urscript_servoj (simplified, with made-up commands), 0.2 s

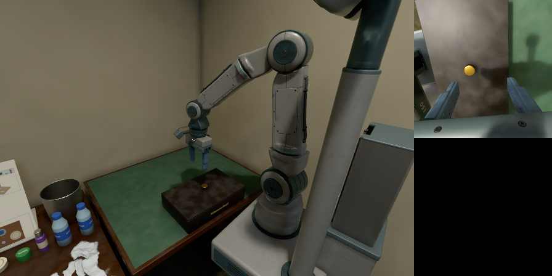R joints 8 1 16 130 -1 48 -74, 391 46 192, 1 -1 -100, 99 -12 1, 70. Torso joints 448. Base. Camera -134 582 638, 61 -68 -41, -74 -67 2
servoj([0.1385, 0.0214, 0.2840, 2.2702, -0.0184, 0.8462, -1.2880])
rq_move(92)
set_torso([0.448])
set_base([0.000, 0.000, 0.0000])

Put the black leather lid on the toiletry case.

servoj([0.1311, 0.0745, 0.2860, 2.2029, -0.0380, 0.8651, -1.2673])
rq_move(91)
set_base([0.000, 0.000, 0.0004])
